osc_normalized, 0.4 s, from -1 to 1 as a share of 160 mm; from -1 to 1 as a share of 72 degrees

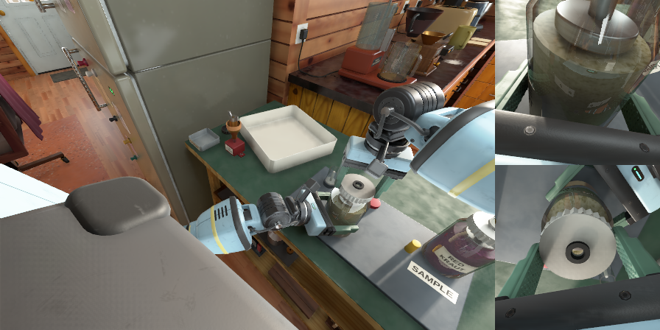R 567 40 183, 0 1 -100, -31 95 0, 75. L 569 38 73, 71 -65 -25, -67 -74 0, 91. Base. Camera 168 51 556, 56 44 -70, 63 -78 0

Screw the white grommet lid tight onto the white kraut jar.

[-0.002, 0.004, -0.004, -0.002, 0.005, -0.636, -0.19, 0.000, 0.000, 0.000, 0.000, 0.000, 0.000, -0.47, 0.000, 0.000, 0.000]
